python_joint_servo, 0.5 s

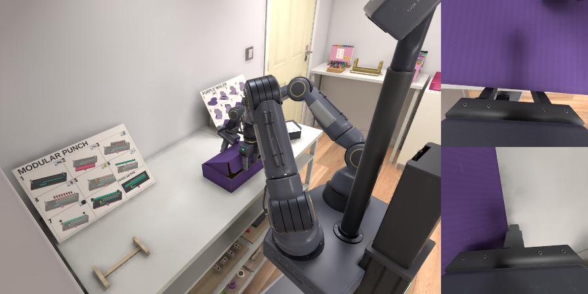R joints -13 61 3 64 -14 44 -77, 647 -8 886, 23 27 -93, 96 9 26, 0. L joints -40 46 -13 95 -11 50 47, 442 -10 914, 2 0 -100, 15 -99 0, 65. Torso joints 510. Base. Camera -223 629 1594, 69 -49 -54, -61 -79 -6
right.servo_j([-0.221, 1.066, 0.056, 1.110, -0.238, 0.770, -1.339])
right.gripper.move(0.000)
left.servo_j([-0.696, 0.800, -0.225, 1.661, -0.200, 0.867, 0.817])
left.gripper.move(0.065)
torso.move(0.510)
base.move(0.000, 0.000, 0.000)

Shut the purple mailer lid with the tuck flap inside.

right.servo_j([-0.216, 1.168, 0.045, 1.068, -0.251, 0.689, -1.330])
left.servo_j([-0.695, 0.806, -0.228, 1.652, -0.199, 0.869, 0.822])
left.gripper.move(0.103)
torso.move(0.509)
